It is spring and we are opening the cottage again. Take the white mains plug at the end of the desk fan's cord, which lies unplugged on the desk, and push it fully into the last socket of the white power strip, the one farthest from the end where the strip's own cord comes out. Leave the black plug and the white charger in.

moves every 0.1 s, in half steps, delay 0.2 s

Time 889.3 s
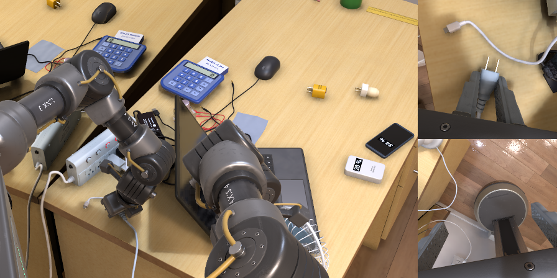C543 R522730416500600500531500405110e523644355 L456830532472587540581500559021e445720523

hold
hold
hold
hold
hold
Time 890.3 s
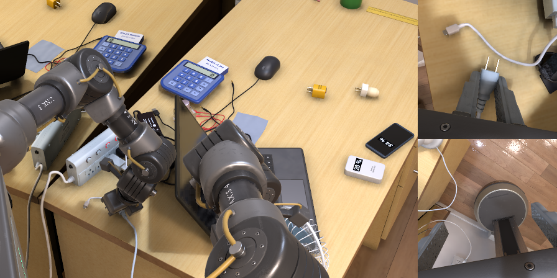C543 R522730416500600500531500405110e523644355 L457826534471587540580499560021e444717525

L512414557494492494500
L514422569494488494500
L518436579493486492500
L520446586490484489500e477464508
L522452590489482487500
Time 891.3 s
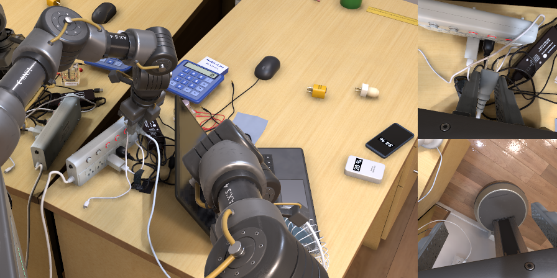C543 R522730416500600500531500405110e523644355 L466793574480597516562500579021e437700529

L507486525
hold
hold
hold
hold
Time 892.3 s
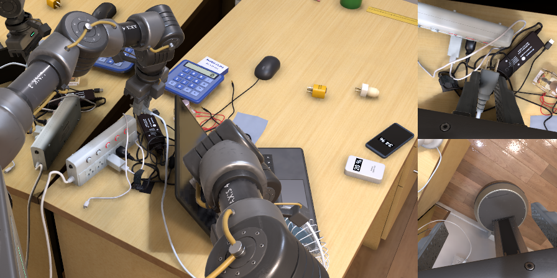C543 R522730416500600500531500405110e523645355 L468790580482597514559500581021e444701527

R501546502e501544502 L500546500e502546499
R500552500e503546501 L500552500e502548499
R500548500e503546501 L502548499e502546499
R499542498e500544500 L502542499e500542500
R499542498e500544500 L500542500e500544500
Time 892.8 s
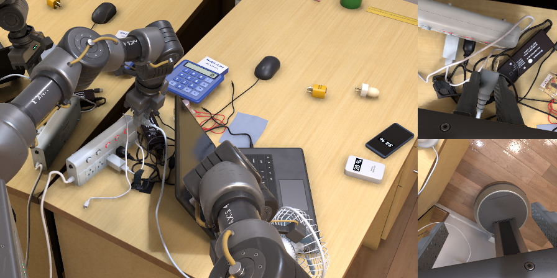C543 R522742416500600500531500405110e523656355 L468802580482597514559500581021e444712527

R499542498e499542498 L500540500e498542501
R502544499e500544500 L500544500e498544501
R502544499e500544500 L500544500e498544501
R499544498e500544500 L500544500e500546500
R499538498e497540499 L499536498e498540501
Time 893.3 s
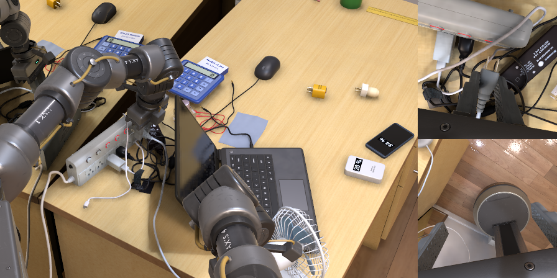C543 R522754416500600500531500405110e523668355 L468813580482597514559500581021e444724527

R499526498e495532498 L499526498e496532501
R500512500
hold
hold
hold
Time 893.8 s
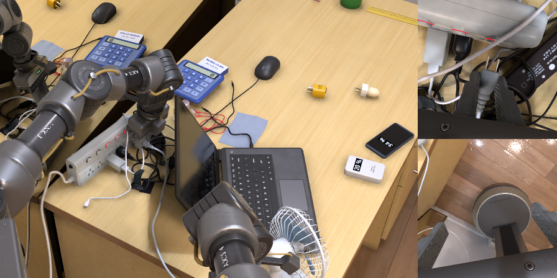C543 R522759416500600500531500405110e522674354 L468819580482597514559500581021e444730527

L500502500
hold
L498508501501500502500
L494520500505498507500
L490530501506498511500
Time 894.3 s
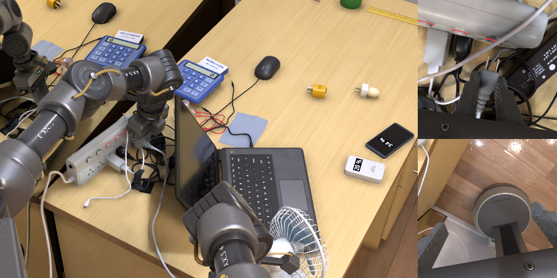C543 R522760416500600500531500405110e523674355 L468820580481597514559500581021e444731527

L486534503508498510500
L486530503507500508500
L486520503505500507500
L490514501
L496510501501500502500
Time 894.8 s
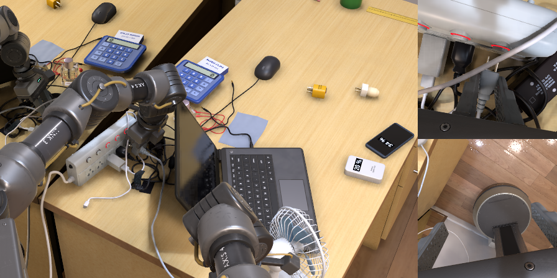C543 R522760415500600500531500405110e523674355 L465826581474595519558500582021e447736526

hold
hold
hold
L498504501499502498500
L497504503499504498500
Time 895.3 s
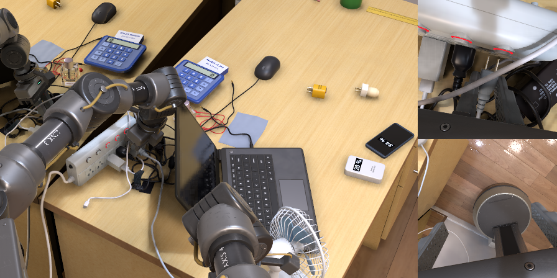C543 R522760416500600500531500405110e523674355 L464827581473594519558500582021e448736525

L495504504
L493502505
L492502507
L490502508
L486504509500498500500
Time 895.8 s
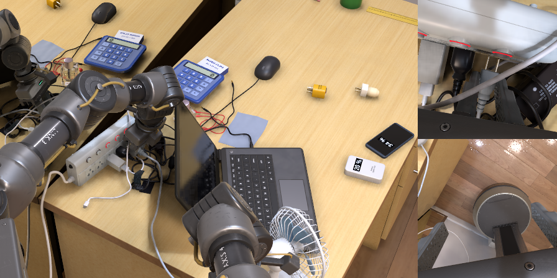C543 R522760416500600500531500405110e523674355 L463827582474595520559499581021e446736526

L483502511500496500500
L479502512501494502500
L473502514501492502500
L469504515501490502500
L467504516501488502500
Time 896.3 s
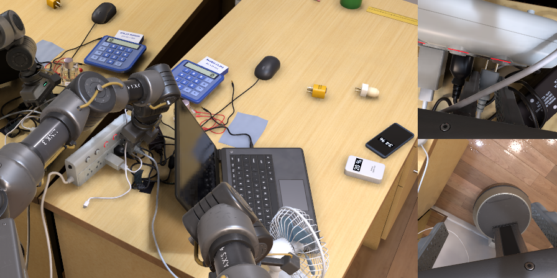C543 R522760416500600500531500405110e523674355 L460827584473595519556500583021e445737526

L467504516501488504500
L468502518503490503500
L470504517503490503500
L471504515501490502500
L476504511501492502500
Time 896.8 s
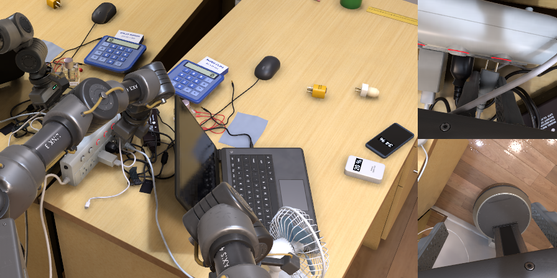C543 R522760416500600500531500405110e523674355 L452827588470594517548499588021e447740525

L478504510501494502500
L484502508501496502500
L486502507
hold
hold
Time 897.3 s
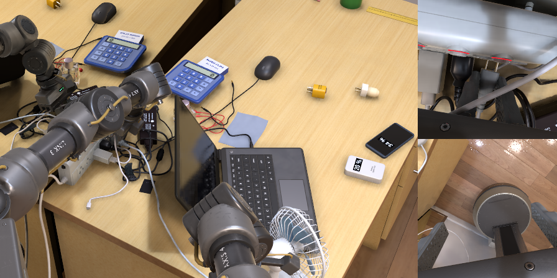C543 R522760416500600500531500405110e523674355 L449827590469594516544499590021e449744523

hold
hold
hold
hold
hold
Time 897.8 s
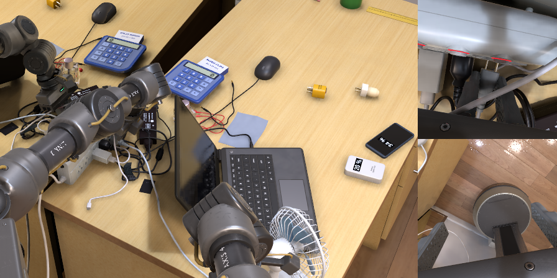C543 R522760416500600500531500405110e523674355 L449827590469594516544499590021e449744523

hold
hold
hold
hold
L489504504
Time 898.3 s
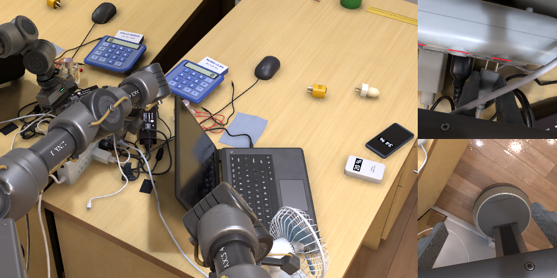C543 R522760416500600500531500405110e523674355 L449827590469594516544499590021e449744523

L485504505
L481504507501498504500
L480504509
L480504509
L480504509501500504500
